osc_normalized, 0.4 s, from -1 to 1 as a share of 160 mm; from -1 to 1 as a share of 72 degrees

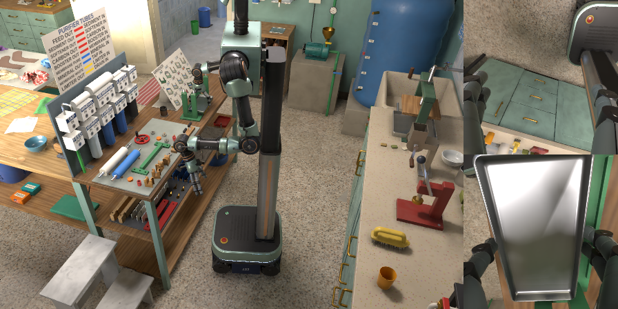R 344 -492 59, 0 -1 -100, 98 -19 0, 105, tips 0 -63 146, 12 58 147, -12 59 147. L 223 313 77, -36 17 -92, -5 -99 -16, 126, tips 0 75 145, 12 -74 147, -12 -74 147. Base. Camera -21 1603 1293, 6 -78 -62, -100 -7 -1

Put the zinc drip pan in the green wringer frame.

[0.143, -0.022, -0.103, 0.000, 0.000, 0.000, -0.42, 0.000, 0.000, 0.000, 0.000, 0.000, 0.000, 0.000, 0.000, 0.000, 0.003, 0.001, -0.001, 0.000, 0.000, 0.000, -1.00, 0.000, 0.000, 0.000, 0.000, 0.000, 0.000, 0.000, 0.000, 0.000, 0.000, 0.000, 0.000]
